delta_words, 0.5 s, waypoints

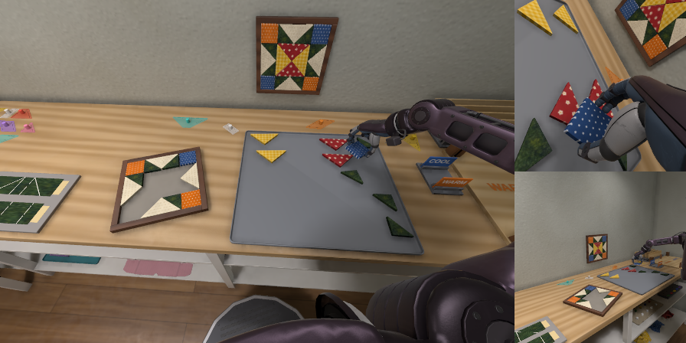R 313 441 442, 1 100 1, -51 0 86, 51, tips 13 8 105, 20 73 106, 5 72 105, -9 35 51, -18 34 47. Base. Head -17 52. Camera 519, 0 78 62, 100 0 0

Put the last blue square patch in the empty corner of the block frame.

R left 194 up 2 near 54 ccw 22 close 14t500504500i500499500m500498500r500500500l500500500 B500500500
